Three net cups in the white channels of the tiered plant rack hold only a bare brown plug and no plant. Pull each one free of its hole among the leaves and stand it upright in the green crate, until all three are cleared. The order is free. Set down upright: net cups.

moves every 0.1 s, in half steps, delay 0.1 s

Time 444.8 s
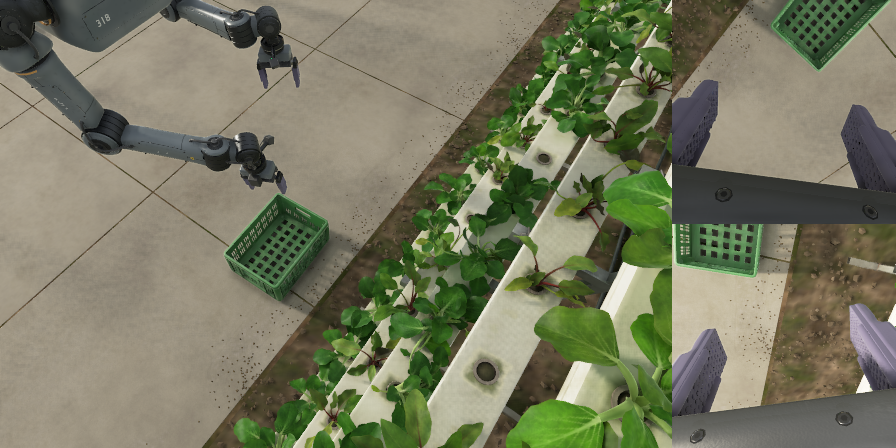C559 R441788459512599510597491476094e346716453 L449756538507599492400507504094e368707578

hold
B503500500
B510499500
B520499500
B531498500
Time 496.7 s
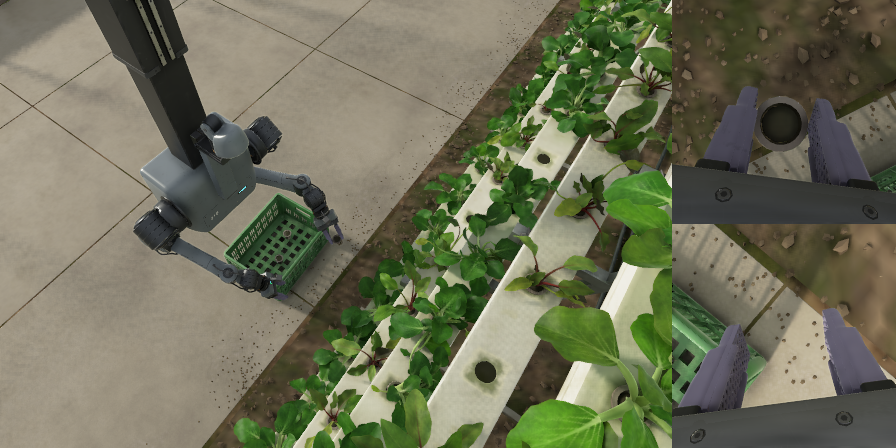C559 R434950439551585513525500403057e326874462 L489926488541578453410529468040e386873542

L412560547490500521500e466464539
L410554548491496523500
L410550544491492523500
L411546541492492520500e464460523
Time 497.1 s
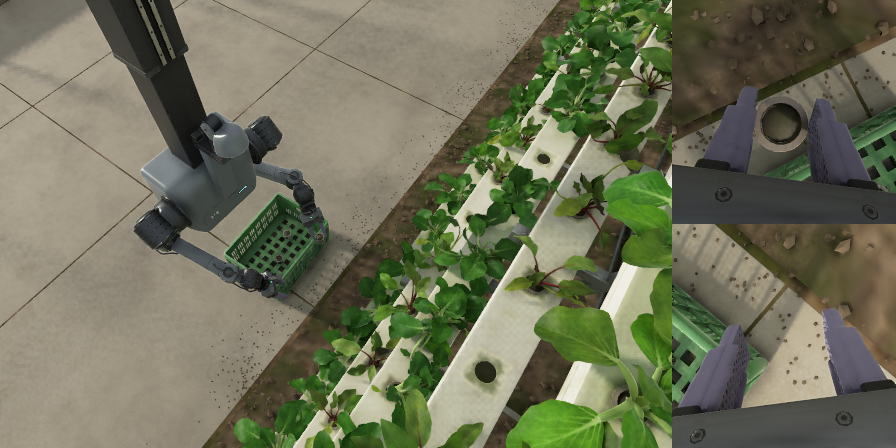C559 R435950440552585513525500403057e326874462 L469939498529580448407511465040e378865550

L413540543493494516500e467458526
L426534542496496509500e469462517
L441526536499498504500
L456518525
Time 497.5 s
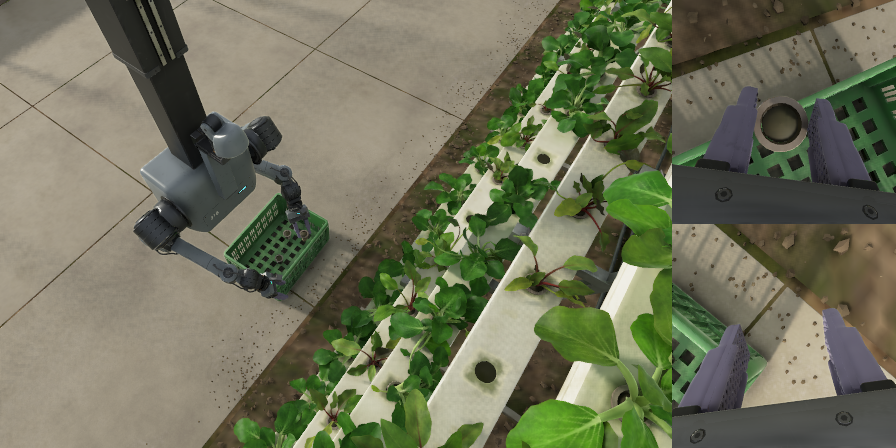C559 R434950440551585513525500403057e326874462 L451947507524581446408500461040e370856554

L472512513e491482514
L487506505e500488516
hold
hold
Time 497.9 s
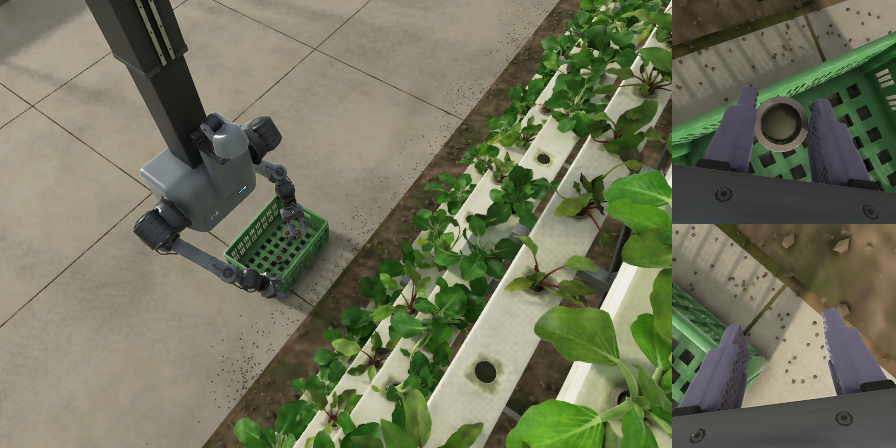C559 R434949439552585513524500403057e326874462 L446949510523581446408500461040e368852557

hold
L493514504
L486532509500502500500
L479550515500504500500
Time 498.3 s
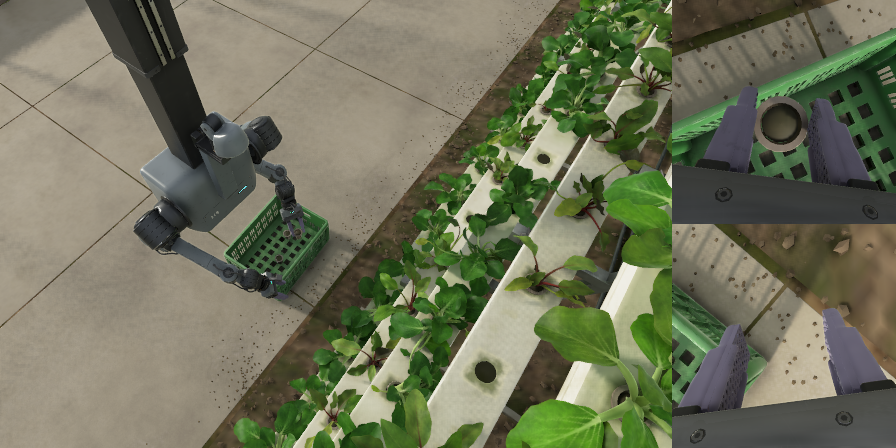C559 R435950440552585513524500403057e326874462 L445952511523581446408500461040e368852557

L477566518500506500500
L479582517500506500500
L484592512500506500500
L491596506500506500500
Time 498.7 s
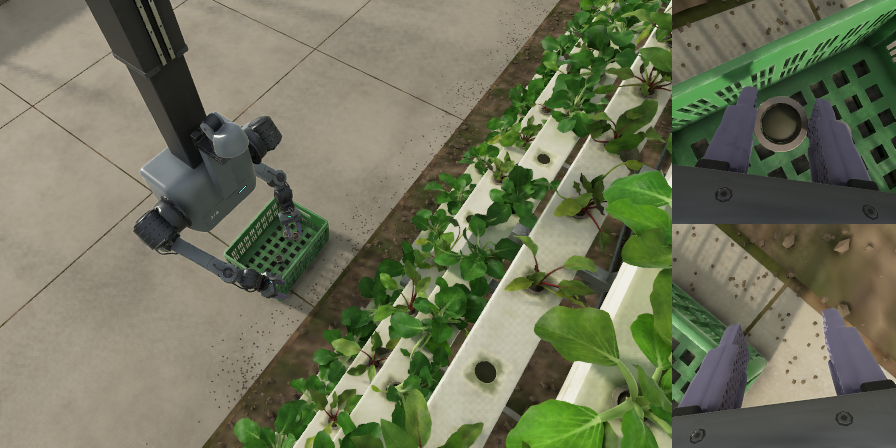C559 R434950440551585513524500403057e326874462 L440968514521581445406500465040e373856557

L499594502
L500588500
L500580500
L498568500
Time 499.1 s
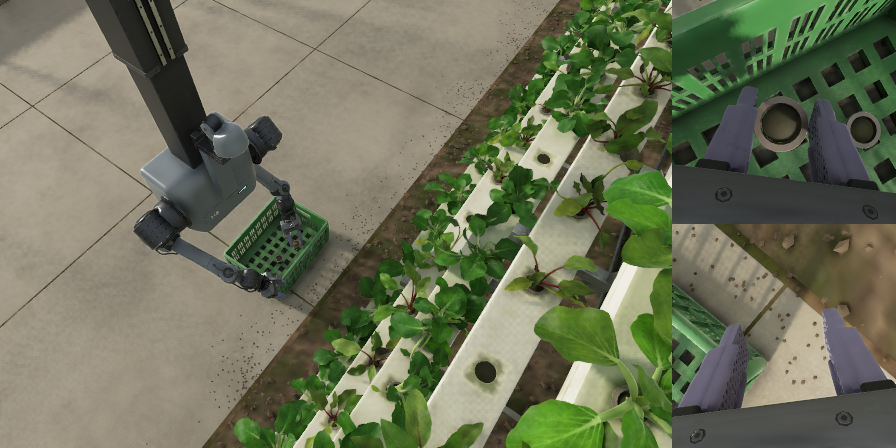C559 R435950440552585513524500403057e326874462 L440988514520580444406500467040e385867555

L498558500
L498548500
L500536502
L500524502
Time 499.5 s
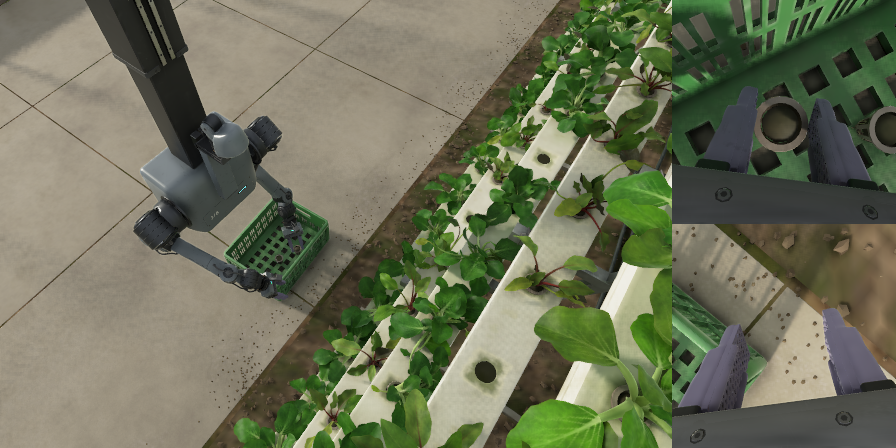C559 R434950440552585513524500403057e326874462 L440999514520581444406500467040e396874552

L500516502
L500508500
hold
hold
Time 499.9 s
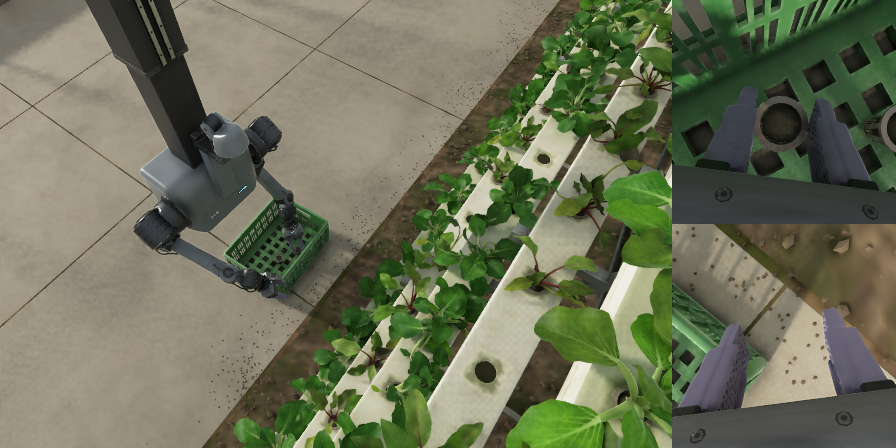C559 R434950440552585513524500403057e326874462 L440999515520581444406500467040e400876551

hold
L500504500
L500508500
L500510500
L500500500
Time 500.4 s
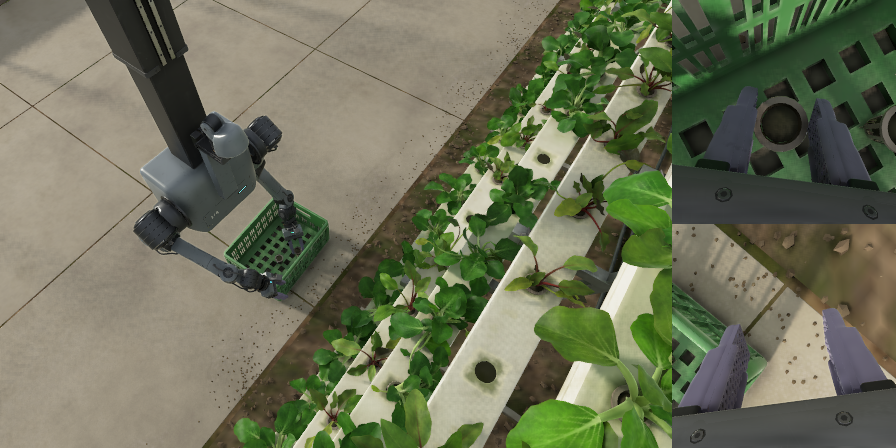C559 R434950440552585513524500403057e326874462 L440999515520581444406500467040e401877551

hold
hold
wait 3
L500500500500500500517
hold
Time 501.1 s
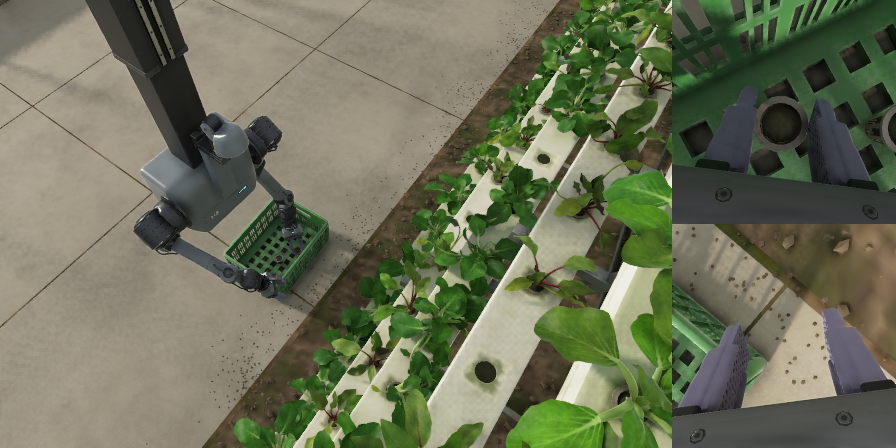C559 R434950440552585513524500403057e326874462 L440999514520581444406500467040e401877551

hold
hold
hold
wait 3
L500482500
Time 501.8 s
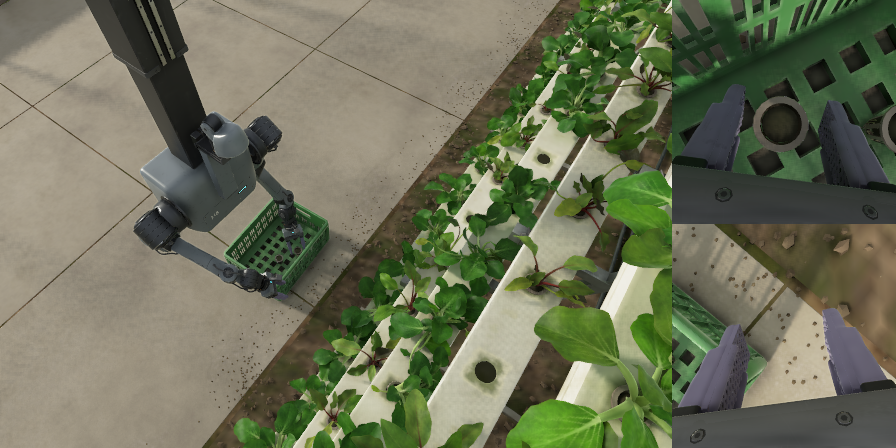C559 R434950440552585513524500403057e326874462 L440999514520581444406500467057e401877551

L500462500
L498442500
L499424502
L498410500
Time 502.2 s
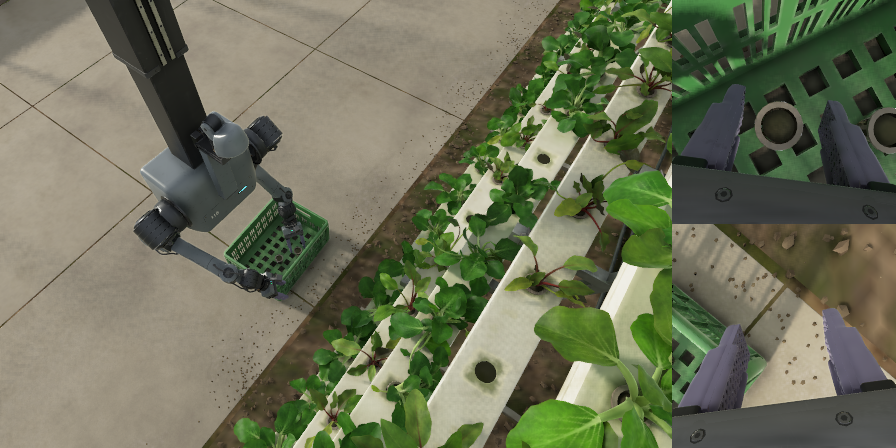C559 R435950439552585513525500403057e326874462 L440996514520581444406500467057e393873553

L500402500
L502398500
L502398500
L501404498e457450516
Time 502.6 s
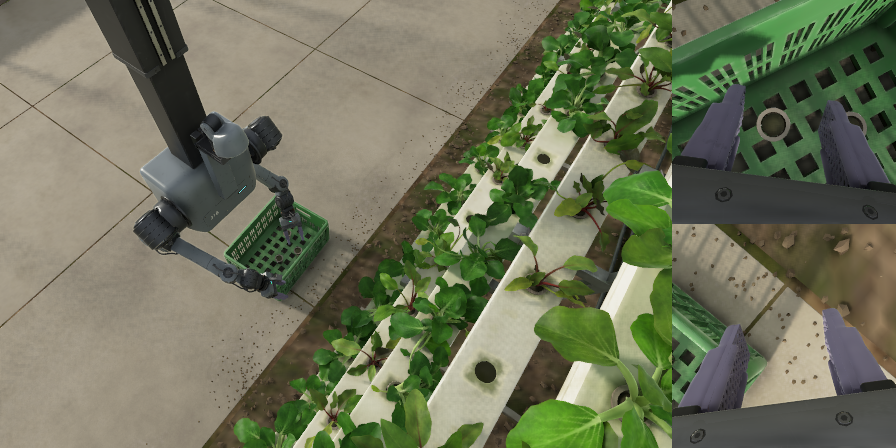C559 R434950440552585513525500403057e326874462 L440975515520581445406500467057e377862556

L500412500
L500426500
L500440498
L501460498
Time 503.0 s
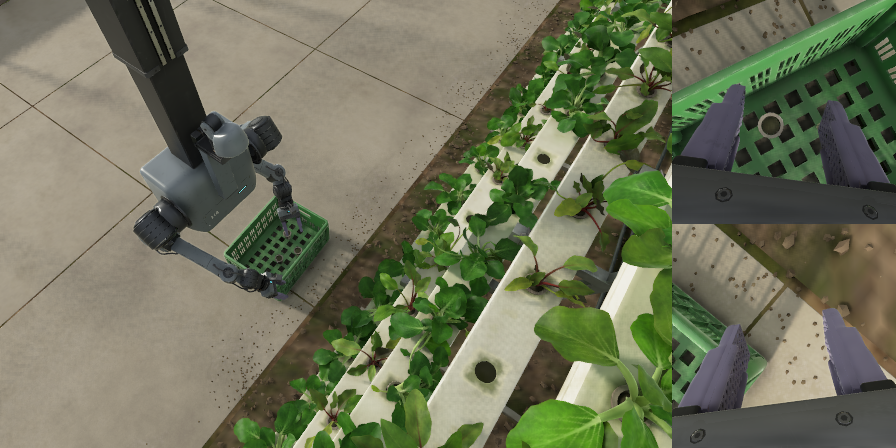C559 R434950440552585513525500403057e326874462 L440956515520581445406500467057e369851558

L501476498
hold
L500498500
hold
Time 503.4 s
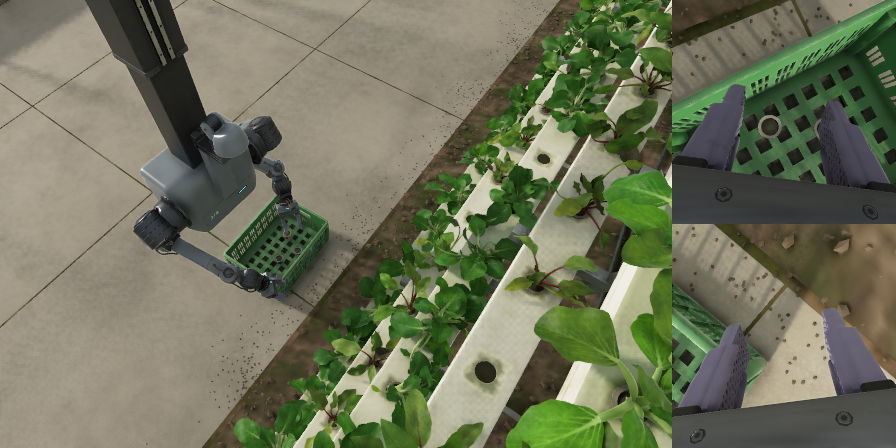C559 R434950440552585513524500403057e326874462 L440949515520581445406500467057e367848559

hold
hold
hold
hold
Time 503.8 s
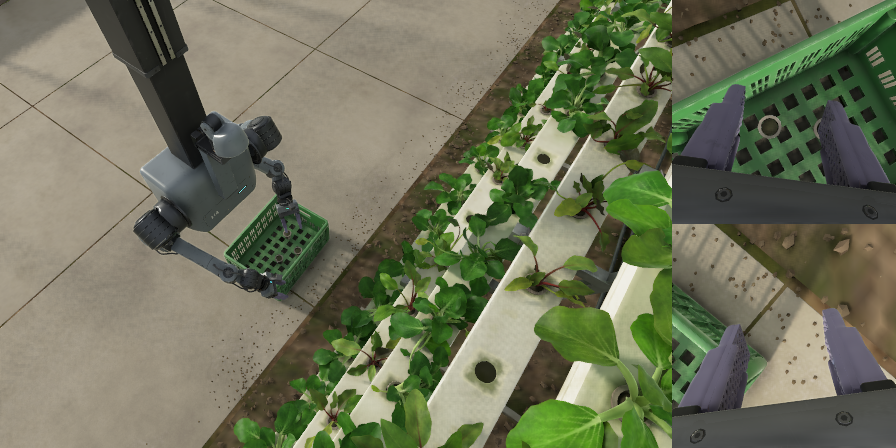C559 R434950440552585513524500403057e326874462 L440949515520581444406500467057e367848559

hold
hold
hold
hold
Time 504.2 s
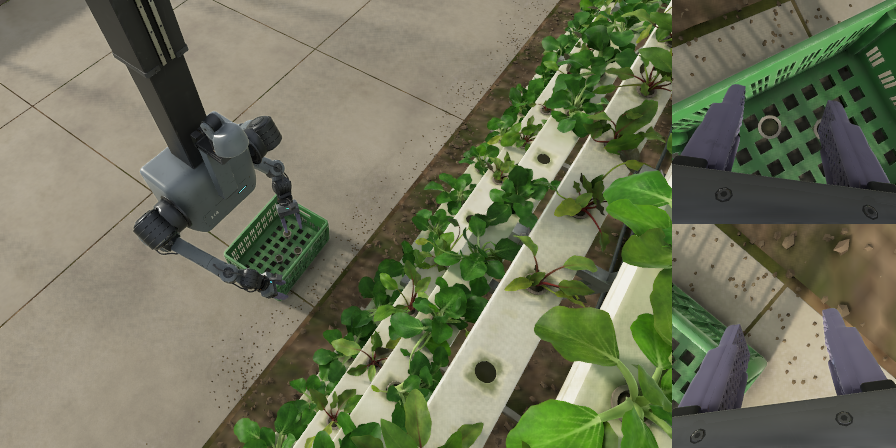C559 R434950440552585513524500403057e326874462 L440949514520581444406500467057e367848559

done
